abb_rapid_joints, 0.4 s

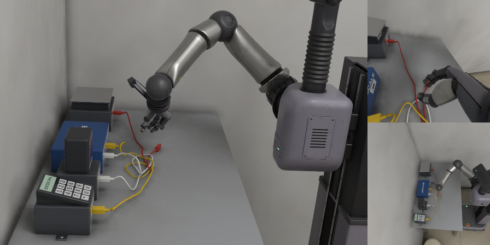R joints 137 20 38 104 112 89 19, 476 -168 89, 45 -19 -87, -65 -74 -17, 23, tips 13 22 104, 20 57 105, 5 57 105, -8 34 55. Torso joints 697. Base. Camera 495 1254 649, -8 -93 -35, -100 6 6
MoveAbsJ [137.5,19.6,38.1,103.7,112.2,88.8,18.9], vmax, fine, tool0;
g_MoveTo 22.9;
Set_thumb [12.5,21.7,104.1];
Set_index [20.0,57.0,105.2];
Set_middle [4.9,57.5,104.8];
Set_ring [-8.1,33.6,55.1];
Set_torso [697.3];
Set_base [0.0,0.0,0.0];

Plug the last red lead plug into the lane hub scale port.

MoveAbsJ [133.4,16.8,36.8,94.6,123.9,96.4,27.9], vmax, fine, tool0;
g_MoveTo 22.8;
Set_thumb [12.4,21.8,104.1];
Set_index [20.0,56.9,105.2];
Set_ring [-8.1,33.5,55.0];
Set_base [0.2,0.0,0.0];
